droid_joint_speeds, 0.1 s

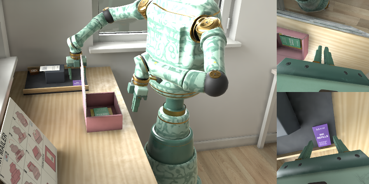R joints 48 69 -70 95 97 -83 -22, 393 -431 68, -1 0 -100, -95 31 1, 67. L joints 61 55 -72 127 98 -102 82, 372 201 172, 11 -11 -99, 31 95 -7, 9. Torso joints 432. Base. Camera 975 1217 839, -46 -76 -45, -86 50 4

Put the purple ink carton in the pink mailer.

[-0.12, -0.13, -0.03, -0.19, -0.15, 0.20, -0.11, 0.39, -0.01, 0.01, 0.00, 0.01, -0.01, 0.01, 0.00, 0.91, 0.000, 0.000, 0.000, 0.00]
